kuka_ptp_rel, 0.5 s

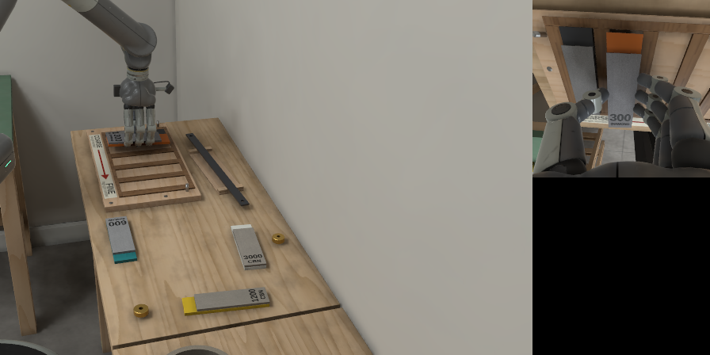R joints -64 36 -13 97 0 58 95, 374 470 63, -7 2 -100, 39 -92 -4, 44, tips 0 -33 175, 30 34 178, 0 34 178, -30 34 178. Torso joints 750. Base. Camera 871 -1307 911, -6 88 -47, 100 9 4

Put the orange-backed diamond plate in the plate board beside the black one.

PTP_REL {A1 -0.39, A2 1.07, A3 -0.16, A4 -0.04, A5 0.13, A6 -1.35, A7 0.79}
GRIP(29.1)
